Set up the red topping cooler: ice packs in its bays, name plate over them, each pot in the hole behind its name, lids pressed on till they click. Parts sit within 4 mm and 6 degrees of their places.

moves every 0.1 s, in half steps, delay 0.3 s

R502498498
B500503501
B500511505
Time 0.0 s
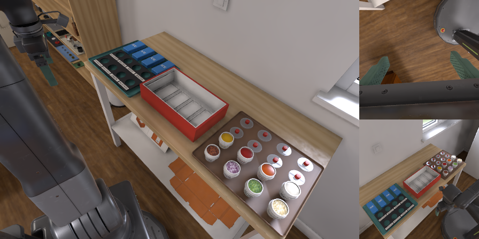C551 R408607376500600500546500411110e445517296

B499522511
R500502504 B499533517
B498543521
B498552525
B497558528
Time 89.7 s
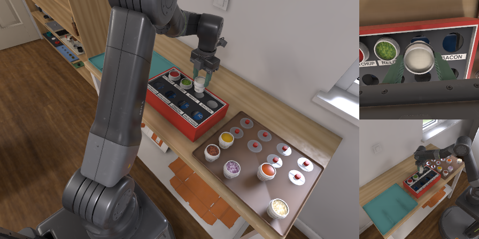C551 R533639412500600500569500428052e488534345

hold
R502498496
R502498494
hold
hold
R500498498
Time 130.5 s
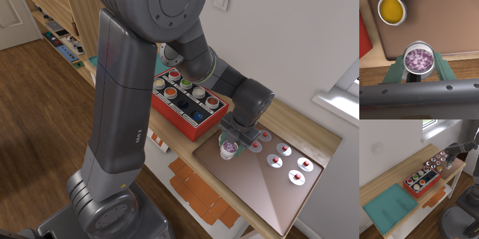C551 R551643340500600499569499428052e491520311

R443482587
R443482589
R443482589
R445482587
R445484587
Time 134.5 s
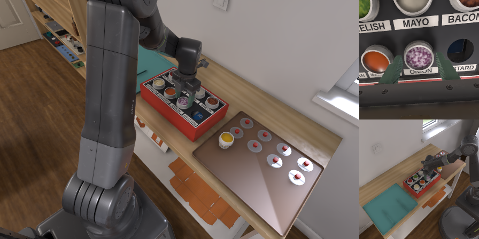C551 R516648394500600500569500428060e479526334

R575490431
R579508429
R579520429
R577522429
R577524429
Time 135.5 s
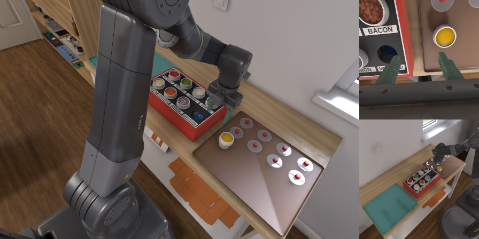C551 R551642364499600501569501428068e495525322

R504520494
R498506498
hold
hold
hold
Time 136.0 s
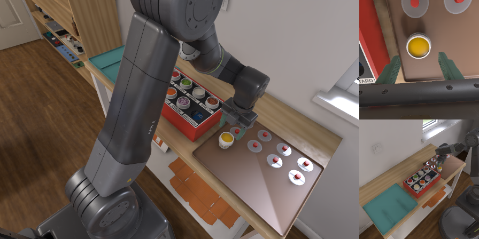C551 R559651357499600500569501428068e501528324

hold
R498498500
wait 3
R500512500
R500528502
R502546502
R502556502
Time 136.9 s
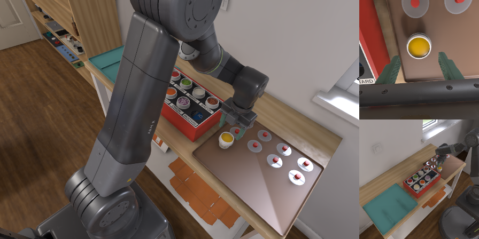C551 R559652357500600500569500428068e502528324

R500546500
R498528498
R498512498
hold
hold
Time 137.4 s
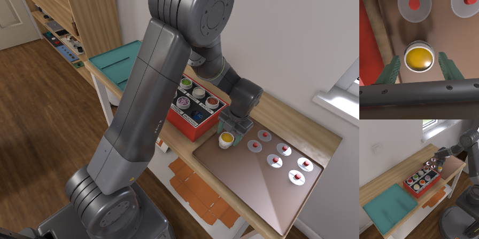C551 R560663358500600500569500428068e508533330

R498498498500500500478
R498500498
hold
hold
hold
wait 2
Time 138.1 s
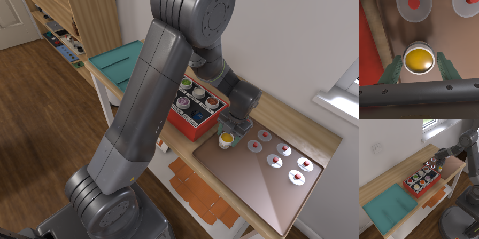C551 R560664358500600500569500428052e508533330

hold
R498478500500500500490
R498454500
R492424504
R482408510
R458412528
R437430547
R421448559
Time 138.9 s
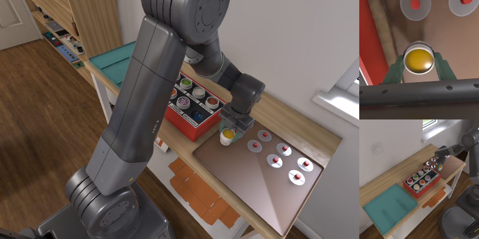C551 R559652359500600500569500428052e500527324

R415458563500500500500
R413470563
R419482559
R442504541
R470522520
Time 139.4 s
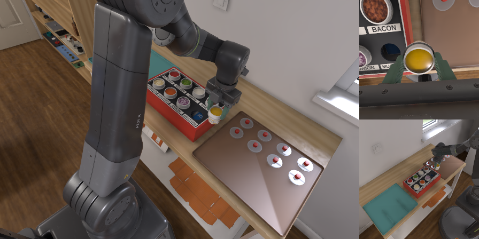C551 R540637372501600500569499428052e485522322

R490520506
hold
R498500498
hold
hold
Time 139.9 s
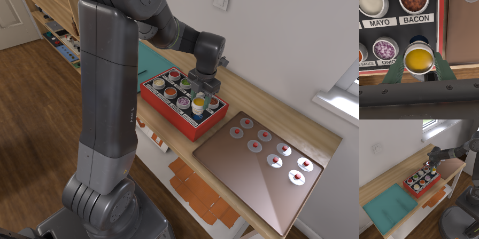C551 R530639380500600500569500428052e483522325

R500498498
hold
R500498496
hold
R500498498
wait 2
R500518498
R500538498
R500552498
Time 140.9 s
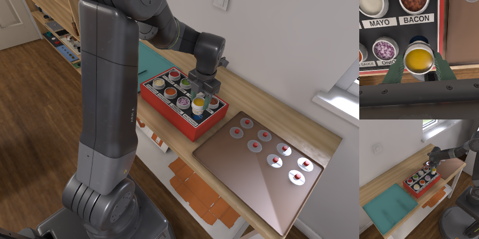C551 R530639380500600500569500428052e483522325

R500556498
R498546498
R498530498500500500510
R498514498500500500508
hold
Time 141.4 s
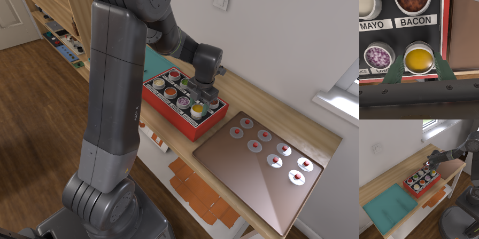C551 R530651380500600500569500428052e487526332

hold
hold
hold
hold
hold
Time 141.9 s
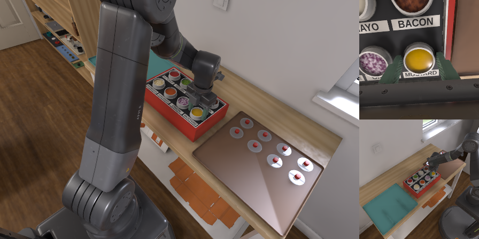C551 R530654380500600500569500428060e487527333

R500480498
R502456498
R508430496
R522420494500500500470
R556452489
R588496483
R602528483500500500500
R600538483
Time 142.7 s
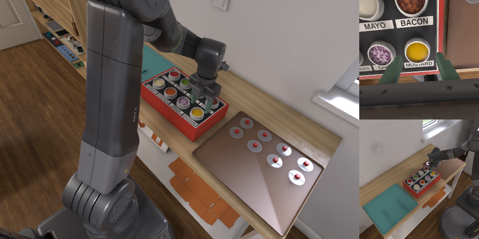C551 R533639380500600500569500428056e486523326

R596544483
R596548483
R592552483
R582556485
R554552489
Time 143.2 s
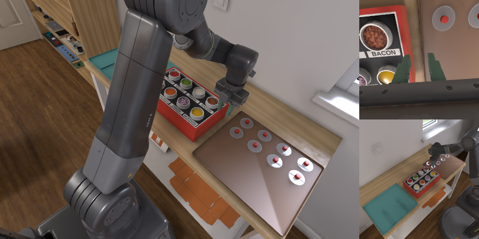C551 R560648375499600500569500428030e504533333

R524542496
R504522498
hold
hold
hold
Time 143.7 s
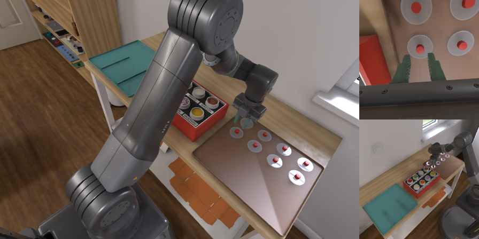C551 R575661373500600500569500428030e515541337

hold
hold
R498498500
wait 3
R498510498
R500522498
R500536498
R500542498
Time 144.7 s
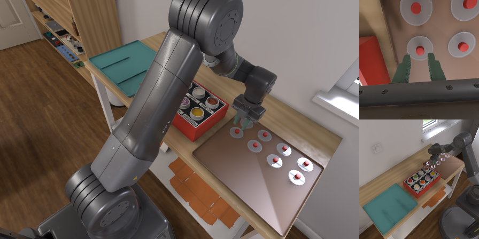C551 R575661373500600500569500428030e515542338

R500536496
R500522498
hold
R498502500
R498498498500500500478
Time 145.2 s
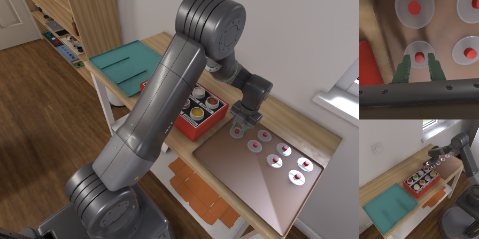C551 R575670373500600500569500428030e519546341

hold
R500498500
R500500500
hold
hold
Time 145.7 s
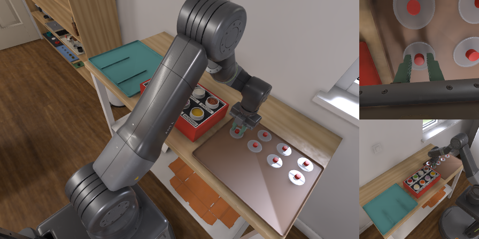C551 R575671373500600500569500428016e519546341

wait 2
R498478498
R498454498
R498420498
R494402504
R472406524
R449424549
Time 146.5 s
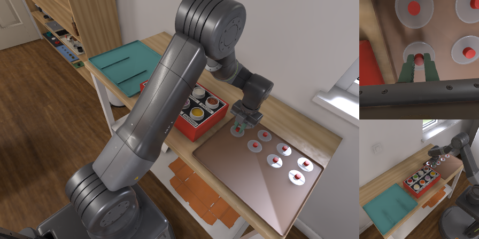C551 R575665373500600500569500428016e515542337

R431448567
R423468575
R419482577
R419486577
R417486577
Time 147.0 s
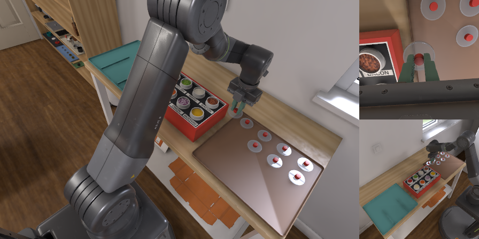C551 R564645384500600500569500428016e502534337

R417486577
R419486577
R419488577
R419486577
R419486577
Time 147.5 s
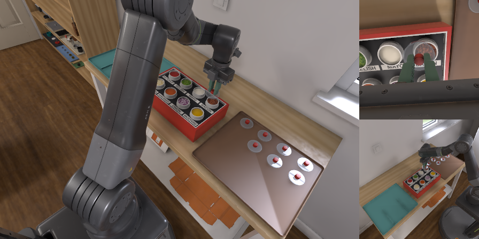C551 R542641405500600499569499428016e491535345

R419486575
R419488575
R421494577
R425504573
R447518549
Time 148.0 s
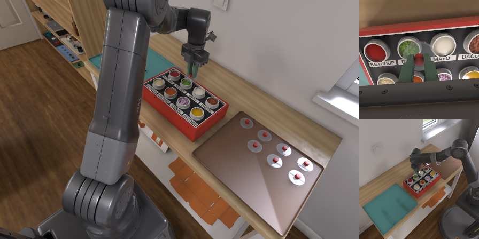C551 R520638427500600499569499428016e481539354

R472528522
R492520506
hold
hold
hold
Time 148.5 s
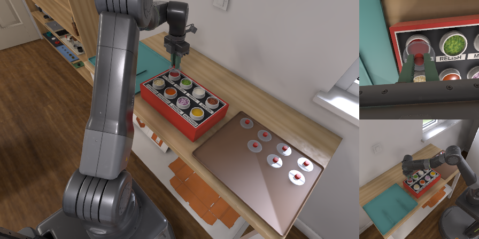C551 R506642440500600500569500428016e476545362

hold
R502498496
R502498494
hold
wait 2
R500514498
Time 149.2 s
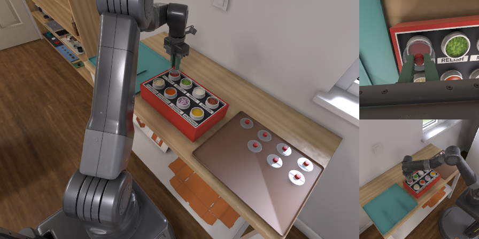C551 R506642440500600500569500428016e476544361

R500528498
R500530498
R500518498
R500508496
hold
hold
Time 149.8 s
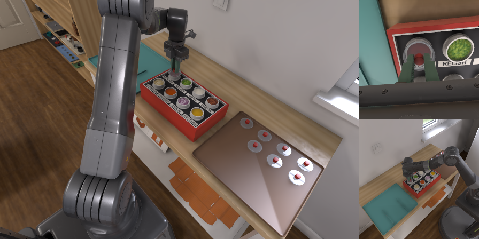C551 R506648440500600500569500428016e476547363

hold
R500504498
R500512498
R500518496
R500526496
hold
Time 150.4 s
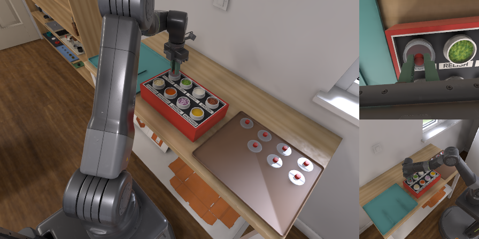C551 R506649440500600500569500428016e477547364

hold
R500512496
R500502496498500500514
R500500496
hold
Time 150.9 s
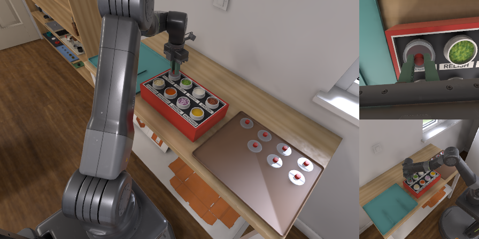C551 R506649440500600501569500428016e477547364

hold
R500494496
R500476496
R502458496
R518438486
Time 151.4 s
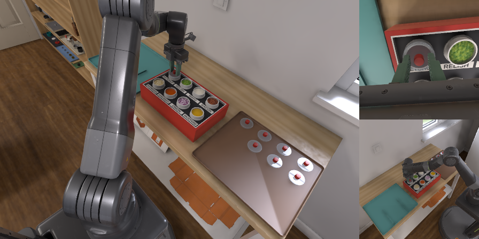C551 R506649440500600500569500428030e476547364

R540432472
R565456455
R583490445
R591512441
R589520439
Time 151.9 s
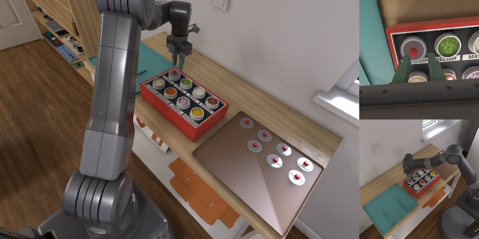C551 R512636436500600500569500428030e479541357

R589522439
R589522439
R589522439
R589522439
R589522439
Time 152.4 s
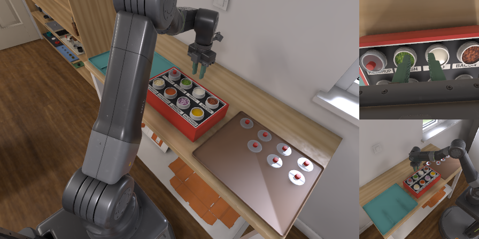C551 R536640421500600500569500428030e492540352

R589522441
R589522441
R589522439
R589524439
R589526441
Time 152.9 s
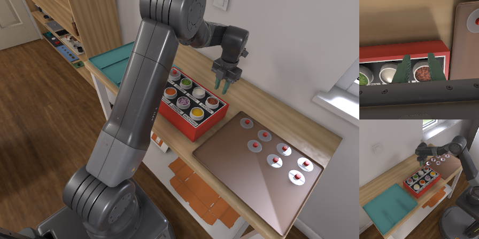C551 R561647405500600500569500428030e505543348

R585532443
R579536447
R554540463
R526536482
R504522494
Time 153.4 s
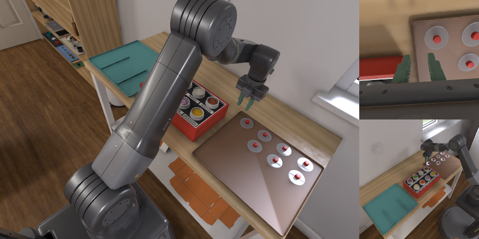C551 R585655390500600500569500428030e520550344

hold
R498500500
hold
hold
hold
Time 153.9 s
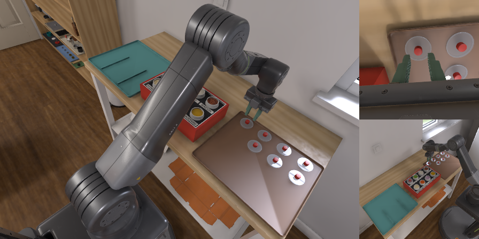C551 R590661386500600500569500428030e523553345

R498498500
R496498500
hold
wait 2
R498508500
R498522500
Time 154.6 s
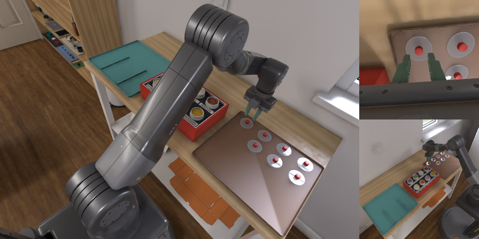C551 R590661387500600500569500428030e523553345

R500536498
R500540498
R498534498
R498522498
hold
hold
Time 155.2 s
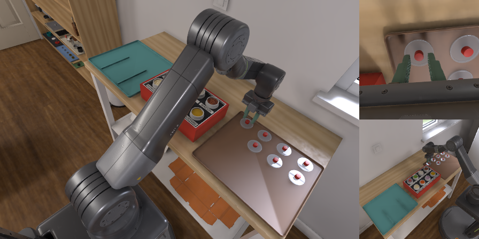C551 R590669387500600500569500428030e525557347

R498500500500500500478
hold
hold
hold
hold
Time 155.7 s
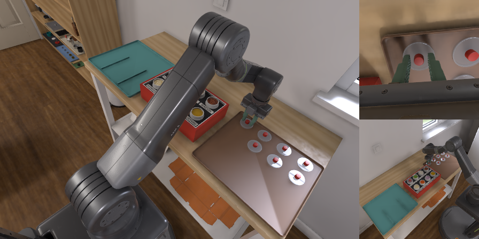C551 R590671387500600500569500428030e526558348

hold
hold
hold
R500478498
R500452498
R498420498
